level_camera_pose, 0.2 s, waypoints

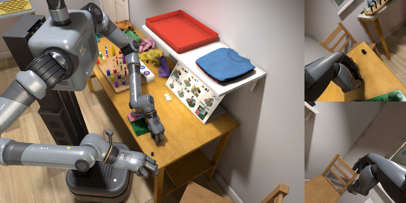R -16 747 366, 46 88 -10, 85 -47 -22, 44, tips 17 16 124, 26 77 125, 6 77 125, -13 40 67. L 21 1024 700, 1 100 0, -57 0 82, 26, tips 16 -26 123, 25 -68 124, 6 -68 124, -13 -40 63. Base. Camera 1045, 0 72 69, 100 -1 0
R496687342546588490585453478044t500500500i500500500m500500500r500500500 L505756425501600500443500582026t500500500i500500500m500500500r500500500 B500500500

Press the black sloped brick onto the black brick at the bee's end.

R496687341546588490585453478045r500500499 L503749421501600500449501586011t503473491i499514496m500513495r500500498
